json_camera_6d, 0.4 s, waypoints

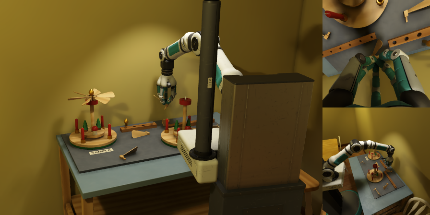R 28 -33 1998, -2 94 33, -66 -26 71, 6, tips 0 -12 145, 23 -7 145, 8 -1 144, -9 10 149, -12 -4 145. Base. Camera 772, 2 -95 -33
{"arm": {"position": [0.028, -0.033, 1.998], "rotation": [-0.754, 0.204, -0.625, -0.657, -0.259, 0.708], "gripper": 0.006, "thumb": [0.000, -0.012, 0.145], "index": [0.023, -0.007, 0.145], "middle": [0.008, -0.001, 0.144], "ring": [-0.009, 0.010, 0.149], "little": [-0.012, -0.004, 0.145]}, "base": [0.000, 0.000, 0.000]}

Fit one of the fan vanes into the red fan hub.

{"arm": {"position": [-0.044, -0.015, 1.940], "rotation": [-0.961, 0.071, -0.266, -0.275, -0.314, 0.909], "gripper": 0.000, "thumb": [0.000, -0.012, 0.145], "index": [0.023, -0.007, 0.145], "middle": [0.003, 0.003, 0.145], "ring": [-0.002, 0.002, 0.144], "little": [-0.011, -0.003, 0.144]}, "base": [0.000, 0.000, 0.000]}
